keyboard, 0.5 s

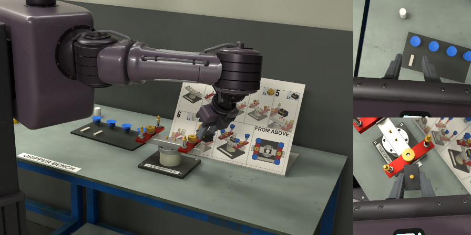R 105 567 1402, -29 84 46, 84 -1 54, 27. L -316 530 1749, 15 91 39, 94 0 -35, 39. Base. Camera 714, 1 35 94, 100 -3 0

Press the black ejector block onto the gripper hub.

R> a80 r22 w64 q19 x27 L> w1
